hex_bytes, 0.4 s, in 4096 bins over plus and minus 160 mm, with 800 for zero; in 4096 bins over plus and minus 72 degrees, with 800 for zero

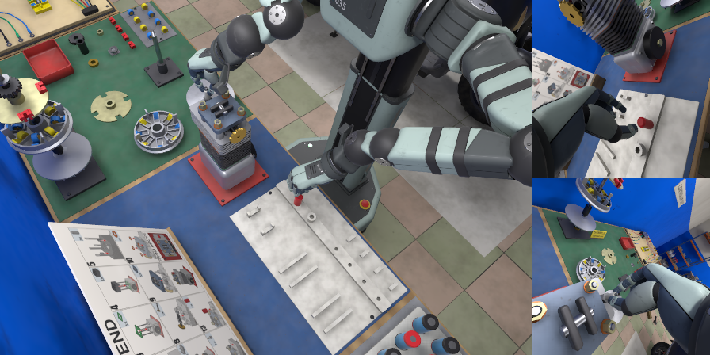R -106 629 562, 0 100 0, -86 0 51, 1, tips 14 30 104, 14 48 105, 6 38 53, -8 36 46. L 115 789 409, 0 100 0, 99 0 13, 16, tips 13 -20 104, 13 -59 106, 5 -37 63, -8 -34 55. Base. Camera 880, 3 88 48, 100 -4 0

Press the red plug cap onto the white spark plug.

8007FF7FD8097F8819FFF8008008008008008008008008008008008008027FF7FF800800800CED800800800800800800800800800800800800800800800
